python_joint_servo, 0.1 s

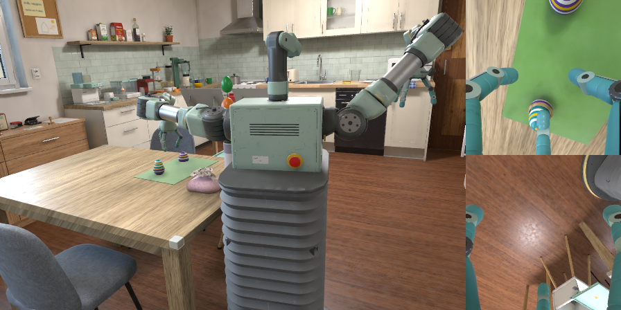R joints -16 137 11 85 -76 103 63, 426 -459 346, 0 0 -100, 0 100 0, 142, tips 0 -82 147, 71 41 147, -71 41 147. L joints 111 72 -117 68 -117 95 -91, 475 646 122, 11 13 -99, 54 -84 -5, 67, tips 0 41 146, 36 -21 146, -36 -21 147. Torso joints 267. Base. Camera -1021 -160 552, 92 28 -29, 28 -96 -5
right.servo_j([-0.275, 2.394, 0.189, 1.485, -1.328, 1.793, 1.092])
right.gripper.move(0.142)
right.move_thumb(0.000, -0.082, 0.147)
right.move_index(0.071, 0.041, 0.147)
right.move_middle(-0.071, 0.041, 0.147)
left.servo_j([1.945, 1.257, -2.042, 1.180, -2.042, 1.659, -1.594])
left.gripper.move(0.067)
left.move_thumb(0.000, 0.041, 0.146)
left.move_index(0.036, -0.021, 0.146)
left.move_middle(-0.036, -0.021, 0.147)
torso.move(0.267)
base.move(0.000, 0.000, 0.000)

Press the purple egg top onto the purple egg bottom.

right.servo_j([-0.272, 2.394, 0.188, 1.485, -1.328, 1.795, 1.090])
left.servo_j([1.828, 1.115, -2.007, 1.035, -1.979, 1.508, -1.594])
left.move_thumb(0.000, 0.042, 0.146)
